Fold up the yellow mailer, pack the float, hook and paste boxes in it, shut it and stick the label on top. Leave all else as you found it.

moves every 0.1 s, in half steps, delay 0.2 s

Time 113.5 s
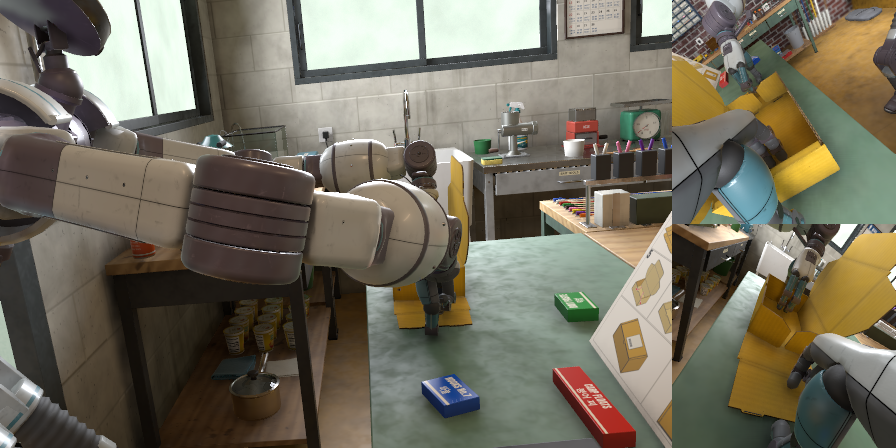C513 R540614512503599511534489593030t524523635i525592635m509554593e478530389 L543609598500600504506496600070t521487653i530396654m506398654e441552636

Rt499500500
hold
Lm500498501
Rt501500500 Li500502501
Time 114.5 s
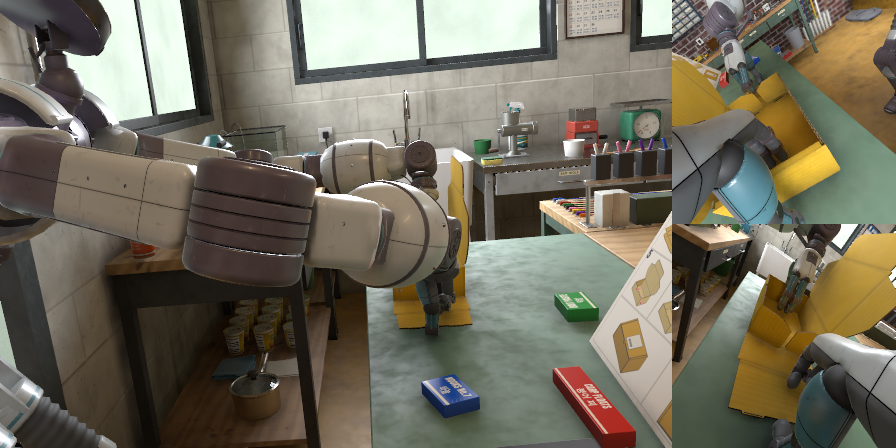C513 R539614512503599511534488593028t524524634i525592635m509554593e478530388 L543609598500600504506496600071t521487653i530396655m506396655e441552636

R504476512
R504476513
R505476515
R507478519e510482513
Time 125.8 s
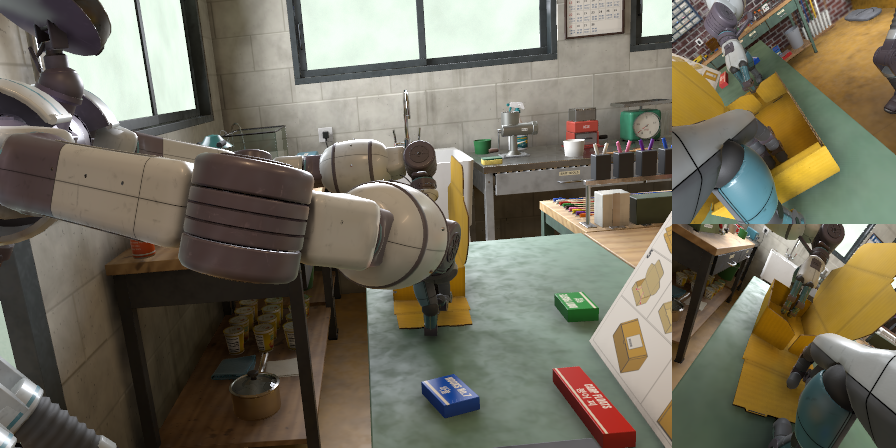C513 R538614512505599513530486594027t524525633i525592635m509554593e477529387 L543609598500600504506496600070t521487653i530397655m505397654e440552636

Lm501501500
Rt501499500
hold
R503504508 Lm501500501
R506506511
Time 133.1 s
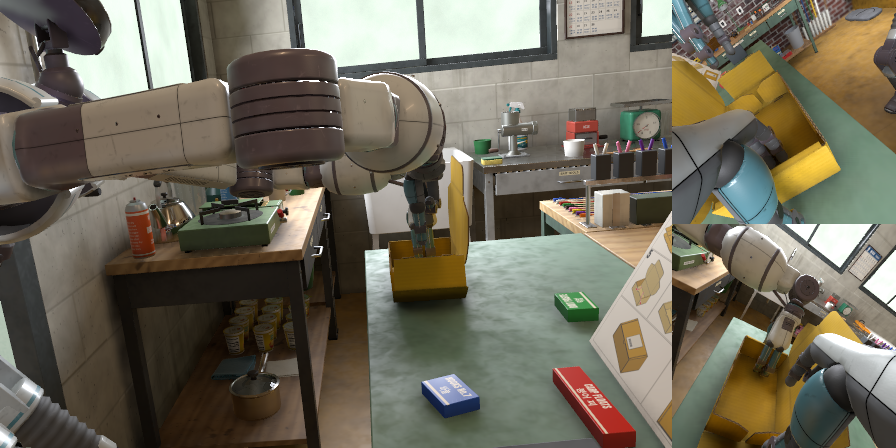C513 R540573540504599513530486594053t522508653i521608655m509554593e488506406 L543609598500600504506496600070t521487653i530397655m506397655e440552636

hold
Ri500501500
Rt500496500i500505500 Lm501499501
Rt500488501i500513500
Rt500484500i500514500 Li498501501
Rt500484498i501515498
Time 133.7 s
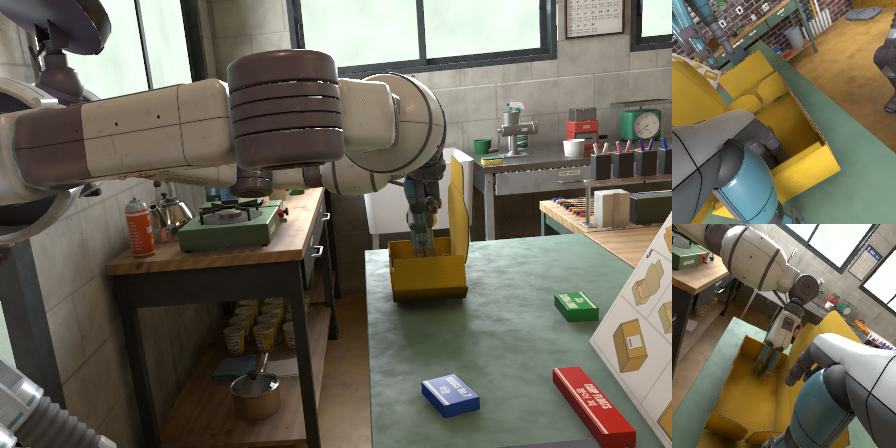C513 R540573540504599513530486594054t522507653i521610655m509554593e488506405 L543609598500600504506496600070t521487653i530397654m506396654e440552636

hold
Ri500504499
Rt500498499
hold
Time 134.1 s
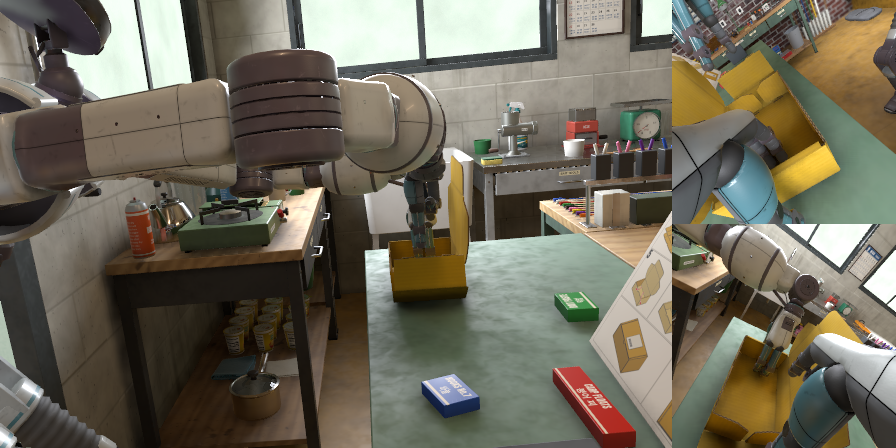C513 R540573540504599513530486594082t522488653i522628653m509554593e488506406 L543609598500600504506496600071t521487653i530397655m506396655e440552636

R504506487t500502501i500498501
R498512452500498500500t500505502i500494502
R492516416500496500500t500508501i500491501 Lm500500501
R488518401t500510501i500490501e456516420 Li499502500m500501500
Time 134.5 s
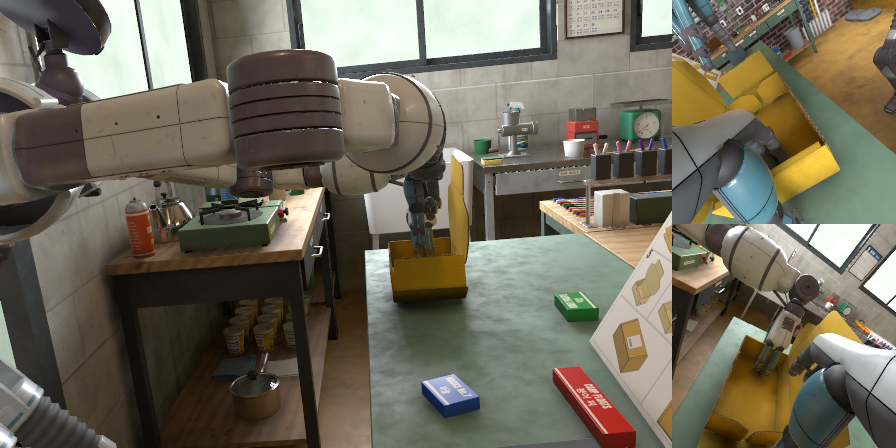C513 R540574538504599513529486595083t522488652i522628653m509554593e486507401 L543609598500600504506496600071t521487653i530397655m506396655e441552636

R488518401500496502500t500511500i500490500e453510423
R488520405500494502500i500491500
R491524418i500490500
R495542444504498501500t500502499i500490500
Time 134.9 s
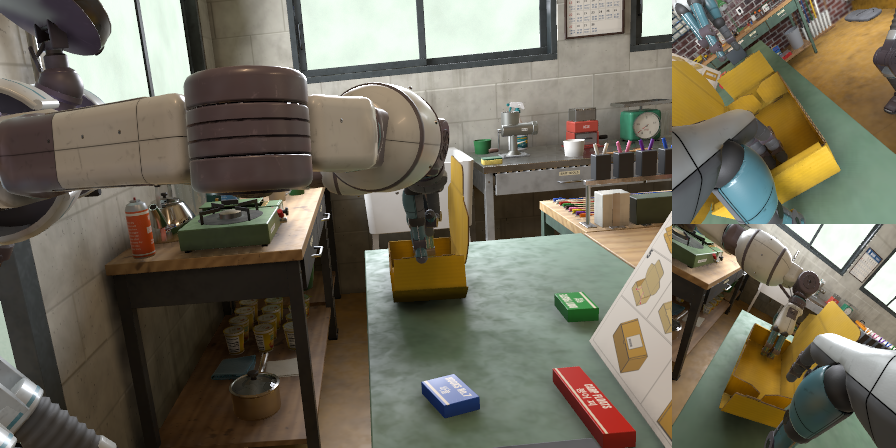C513 R537576519505599514527486595066t522499655i522615655m509554593e479509388 L543609598500600504506496600070t521487653i530398654m506397654e441552636

R500554476510498498500t500505500i500490500
R504564501512498498500t500509500i500490500e490536487
R507558519514500498500t500510500i500489500 Li499501501
R509540529514500498500t499510500i500489500
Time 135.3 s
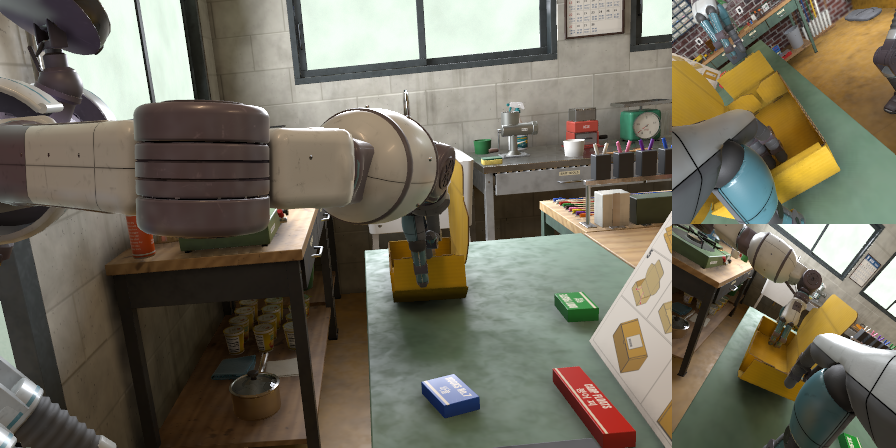C513 R534585506505598519524480595052t522506654i522601655m509554593e471518377 L543609598500600504506496600070t521487653i530397654m506397654e441552636

R510522535514500498500t500510500i501489500 Lm500500501
R508514537514500498500t500510500i501494500
R508510537512500496500t500510500i501494500
R508508535512500496500t500510500i500496500 Li499500500
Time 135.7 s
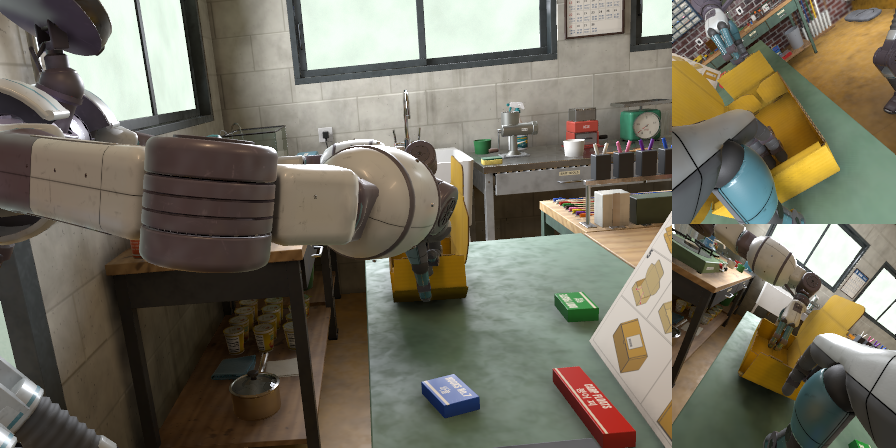C513 R535592513507595529524470593032t521518654i522587655m509554593e472525379 L543609598500600504506496600070t521487653i530397655m506396655e441552636

R508508537514500498500t500511500
R508510537514502498500t500503499i500495499e509526517
R510508537512502498500t501509498i502489498m500500497e509524517
R508508537512500498500t501514496i502485496m500499496e507526515 Li500500501
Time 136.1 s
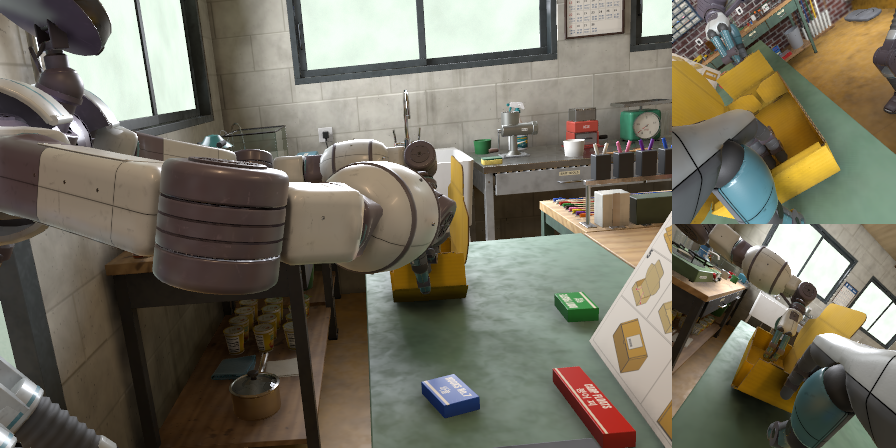C513 R536592519509593536523463590019t522529654i523582655m509554593e473529381 L543609598500600504506496600070t521487653i530397654m506397654e441552636

R506508537513500496500t501511497i502490497m500500496
R508508537513500496500t499496501i498512502m500500503 Lm499500501
R510508537512500496500t499492503i497518504m500500503
R510508537512500498500i497518504m500500503 Lm499500500
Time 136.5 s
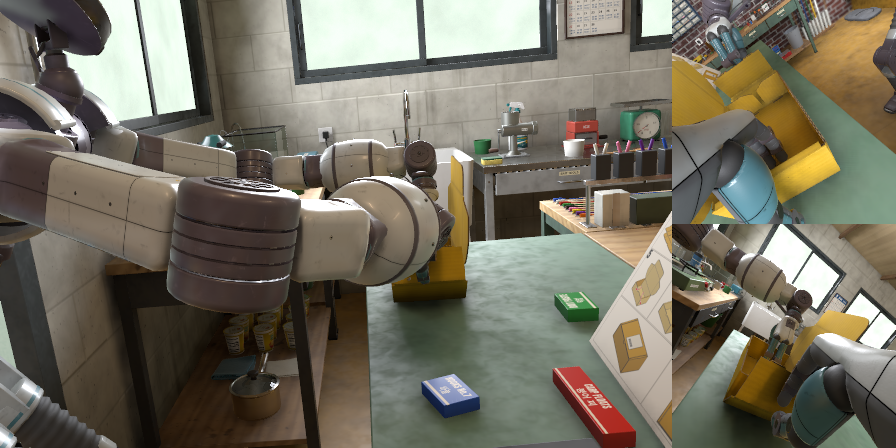C513 R537593528512588546522453585000t523543650i525568651m509554589e474537385 L543609598500600504506496600071t521487653i530397655m506396655e441552636

R508508539514500498500i498511502
R508510537514500498500
R508508535512500498500
R508508533508500499500i500501500
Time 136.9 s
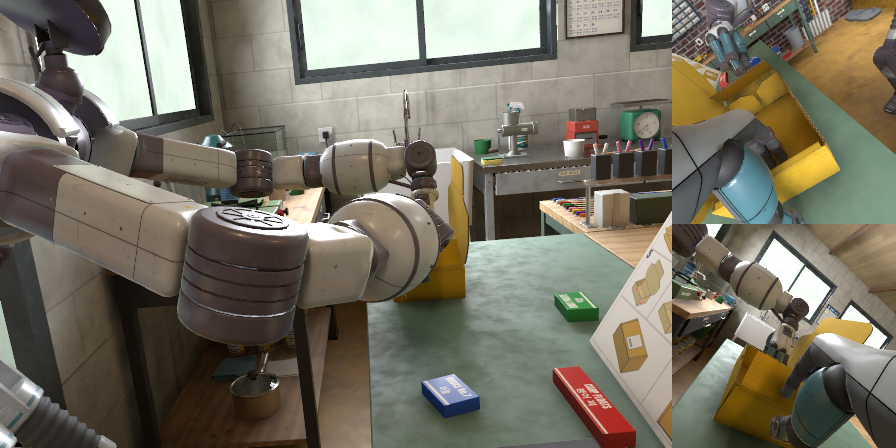C513 R538593535513584553521446581016t522534653i522586656m509554592e475544388 L543609598500600504506496600071t521487653i530397655m506396654e441552636

R509512529502498500500i500498500e510510521
R507516519492494501500i501497499e522480521
R510520511482492503500i501496499e528460522
R509524507476490504500i501496499
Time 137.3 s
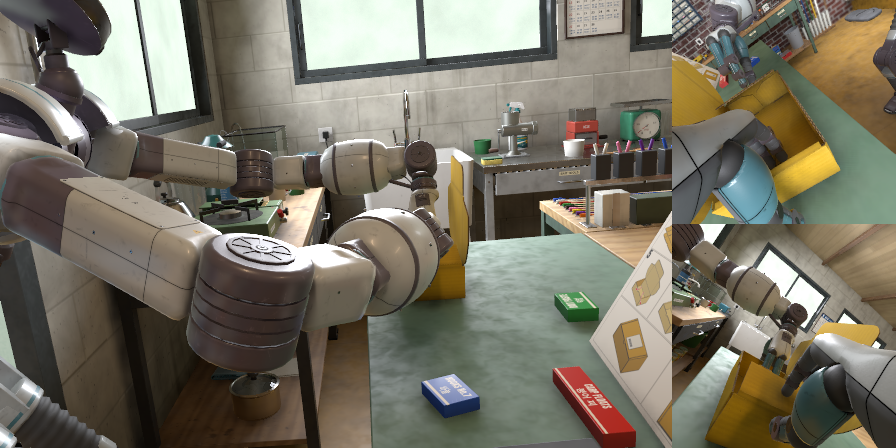C513 R539594542514581557519441579016t522534653i522588656m509554592e476550394 L543609598500600504506496600071t521487653i530397655m505397654e441552636

R510524509477488506500i500495499
R510528509477486506500
R510532509480488503500t500498500i500497500 Lm500500501
R509530507488494502500i500498500 Li500501500
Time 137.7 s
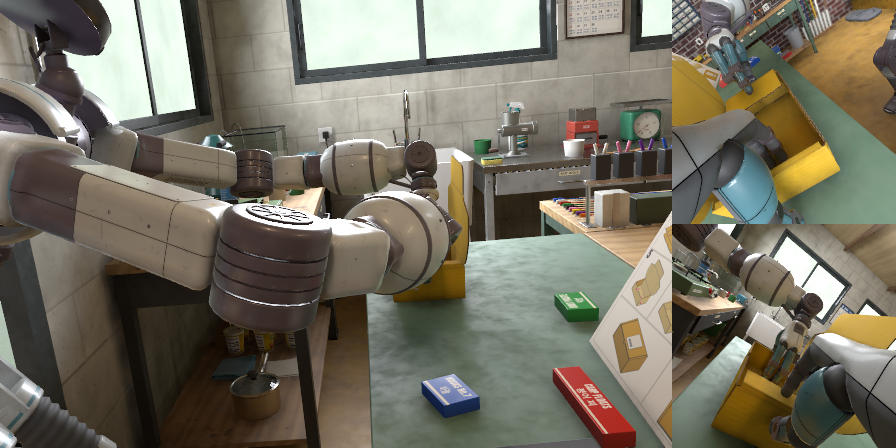C513 R539597543508588547515453587015t522534653i523585655m509554592e481544398 L543609598500600504506496600071t521487653i530397655m505397654e441552636

R507528503 Li500501500
R504528501 Lm501500500
R504530501m500500501
R504538501e499512504
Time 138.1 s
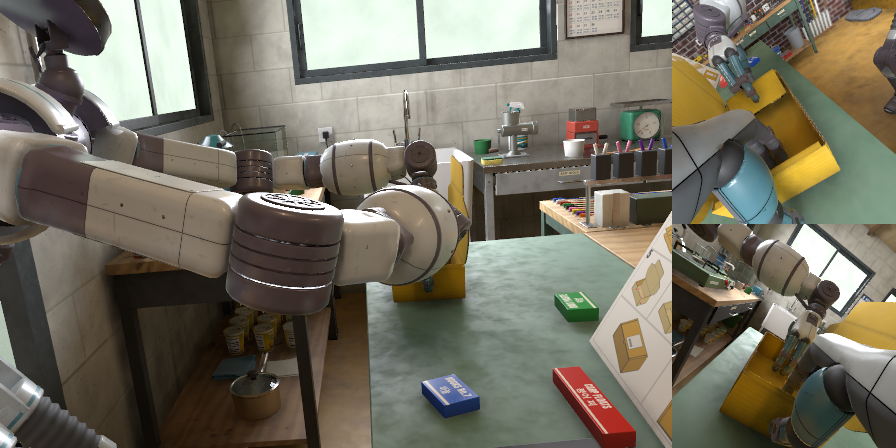C513 R540602544505592539511460591017t521533653i522585655m509554592e484543403 L543609598500600504506496600070t521487653i530397654m505397654e441552636

R504538501494500503500t500503500i500498500e503500508
R505530503485500505500i500496499e517470519 Li500500501m500500501
R505520507477500506500t500506499i501492499m500499502e525446528 L503538506
R504512510475500506500m500499501e528438534
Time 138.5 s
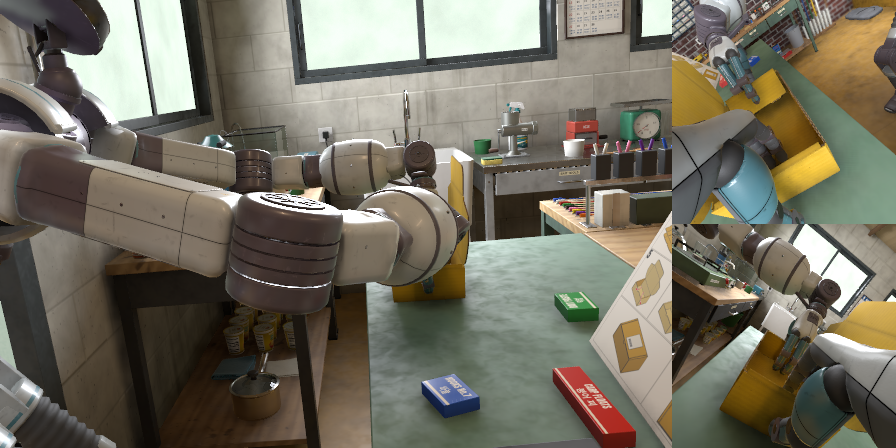C513 R540603544506592538510461592017t521533653i522585655m509555589e484542404 L543609598500600504505496600070t521487653i530397654m506397654e441552636

R505506507475500506500t500504499i501493499m500499500e524440535
R505504503476500504500t501505499i501494499
R504504501478500504500
R504504499480500503500m500500499 L501536506
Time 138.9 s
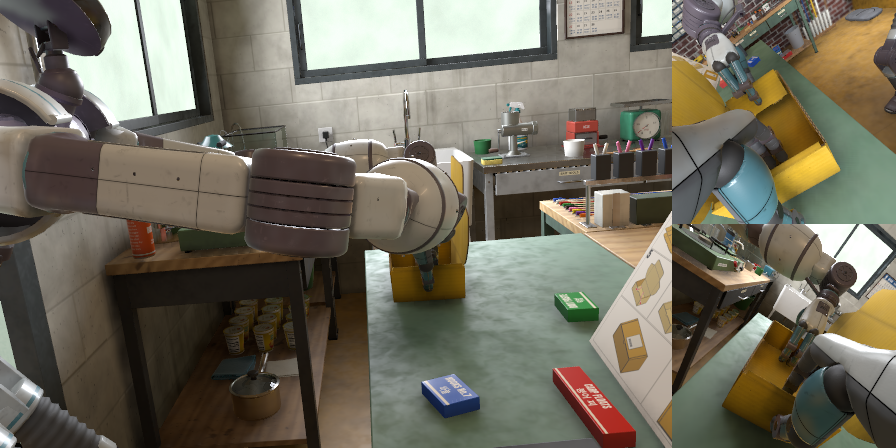C513 R540603544503598520511480597010t521538653i523581655m509554588e491527412 L543609598500600504506496600070t521487653i530397655m506397654e441552636

R504504499480500503500i501493499
R504504499480500503500t500502500
R504504497484500503500i501492498m500500499
R504506497490500502500
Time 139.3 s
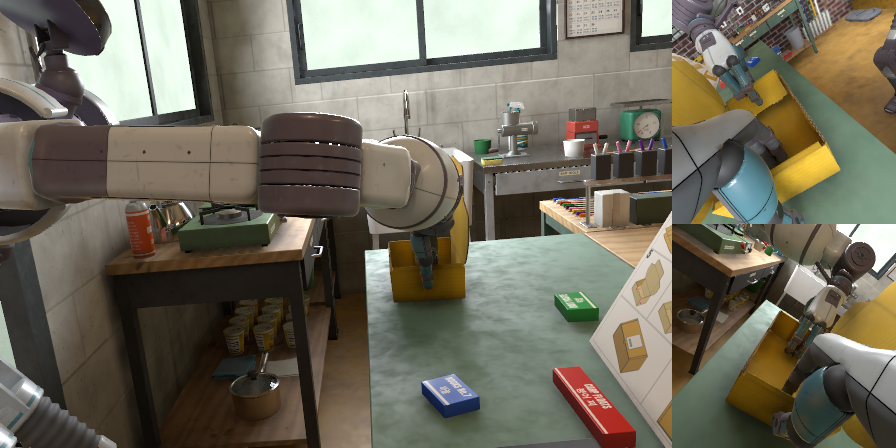C513 R540603544501600507511492599007t522541652i523582655m509554588e493521416 L543609598500600504506496600070t521487653i530397655m506397654e441552636

Rm500500499
Lm499500501
hold
hold
